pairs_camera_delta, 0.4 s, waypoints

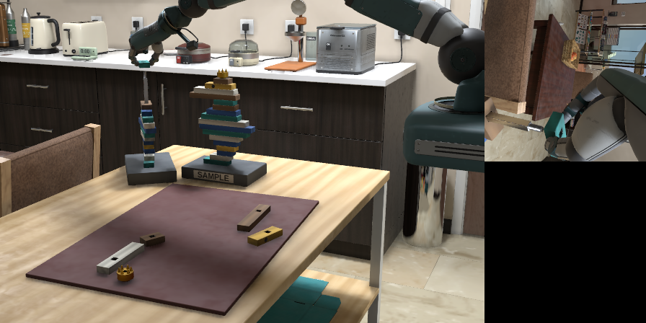R -262 -265 1713, -18 50 85, -97 7 -24, 12, tips 15 28 124, 15 65 125, 7 44 63. Base. Camera 526, -1 -96 -27

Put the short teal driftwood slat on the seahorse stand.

position x=+1 y=+39 z=+11 rotation rx=-0.5 ry=+0.4 rz=+0.6 grip=-12 thumb thumb_x=+2 thumb_y=+20 thumb_z=-6 index index_x=+3 index_y=-18 index_z=-6 middle middle_x=+0 middle_y=+0 middle_z=+0 | base forward=+0 left=+0 turn_left=+0.0
